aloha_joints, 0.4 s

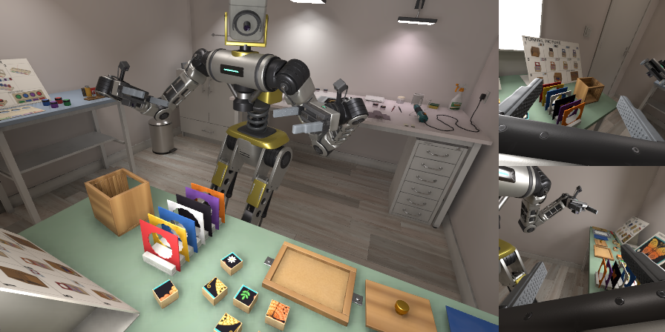R joints 32 31 -14 101 -54 89 -83, 378 -95 288, -30 95 -7, 85 30 43, 110. L joints -31 16 75 139 -61 75 -42, 260 351 300, 86 -51 -7, -51 -86 3, 110. Torso joints 398. Base. Camera 810 689 501, -68 -56 -47, -66 75 5
[-0.545, 0.274, 1.316, 2.424, -1.063, 1.301, -0.727, 1.00, 0.551, 0.545, -0.250, 1.766, -0.946, 1.552, -1.453, 1.00, 0.398, 0.000, 0.000, 0.000]

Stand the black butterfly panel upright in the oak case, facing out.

[-0.546, 0.274, 1.318, 2.424, -1.061, 1.303, -0.727, 1.00, 0.551, 0.544, -0.251, 1.767, -0.947, 1.550, -1.453, 1.00, 0.398, 0.044, 0.005, 0.224]
